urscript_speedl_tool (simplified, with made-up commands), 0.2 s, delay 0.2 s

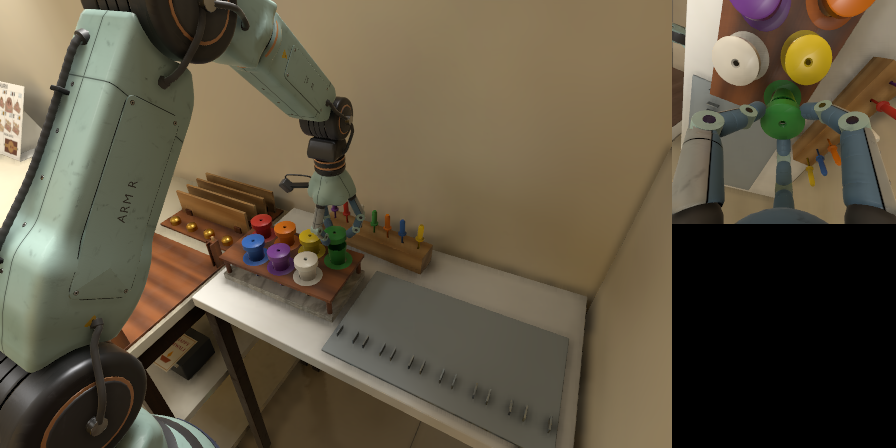R -30 496 641, 0 100 -1, 56 1 83, 43, tips 0 -31 146, 24 14 146, -26 15 146. Base. Camera 644, -3 60 80, 100 5 0

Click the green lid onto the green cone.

speedl(in_tool([0.000, -0.003, 0.061, 0.00, 0.00, 0.00]), a=5)
rq_move(205)
set_thumb([0.000, 0.000, 0.000])
set_index([-0.002, -0.002, -0.005])
set_middle([0.000, 0.000, 0.000])
set_base([0.000, 0.000, 0.00])
